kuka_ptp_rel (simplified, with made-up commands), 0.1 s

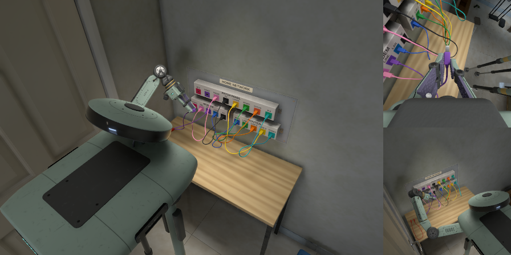R joints -80 93 56 86 -135 -107 41, 632 176 333, 6 -68 -73, -94 -28 19, 12. Torso joints 590. Base. Camera -208 -505 1123, 59 48 -65, 59 -81 -6

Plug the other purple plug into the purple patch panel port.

PTP_REL {A1 -0.37, A2 -0.33, A3 0.03, A4 0.04, A5 -0.31, A6 0.67, A7 -1.31}
GRIP(0.2)
SET_base({forward 0.3, left -0.1, turn_left -0.01})
